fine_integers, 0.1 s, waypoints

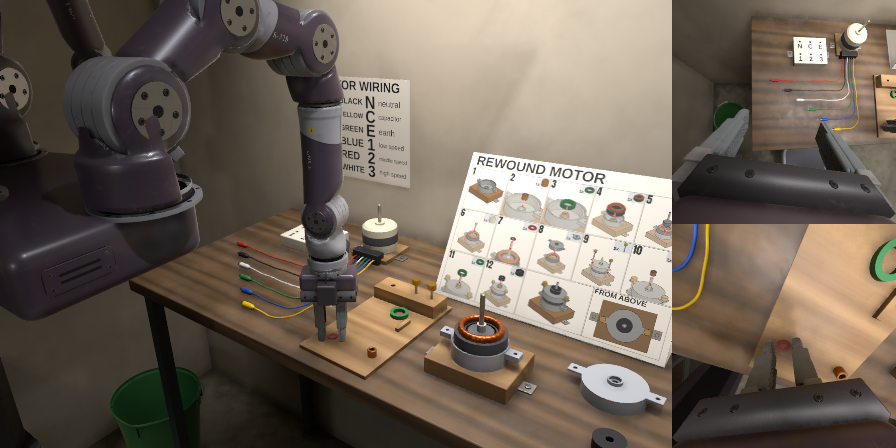R 372 -197 20, -2 -1 -100, 53 -85 0, 25. L 402 257 293, 48 -12 -87, -22 -98 1, 94. Base. Camera -279 -745 571, 72 58 -37, 61 -79 -5
37237,-19726,2030,30112,8656,-307,2533,40152,25673,29289,29573,-3237,7879,9400,0,0,0

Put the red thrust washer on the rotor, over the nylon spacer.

37232,-19747,2038,30184,8630,-299,1841,40179,25639,29294,29533,-3316,7865,9400,-3,5,0
